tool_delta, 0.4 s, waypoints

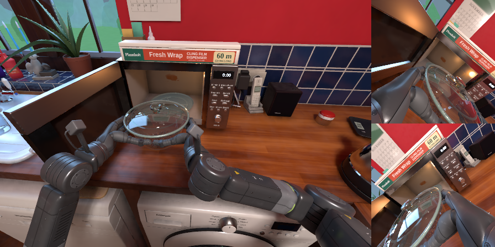R -50 322 392, -79 24 56, 57 0 82, 96, tips 14 -21 117, 19 122 114, 3 118 119, -13 113 118, -27 108 100. L -141 321 396, 84 23 49, 51 0 -86, 96, tips 14 22 117, 20 -121 115, 3 -117 119, -13 -114 118, -28 -108 100. Base. Head 0 34. Camera 1389, 0 60 80, 100 0 0

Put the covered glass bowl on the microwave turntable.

R509539525500501499500t502501501i501495503m502495502r500500500l500503497 L509462526500500501500t501500500i502506503m501503501r500499500l500498498 B500500500 E499500
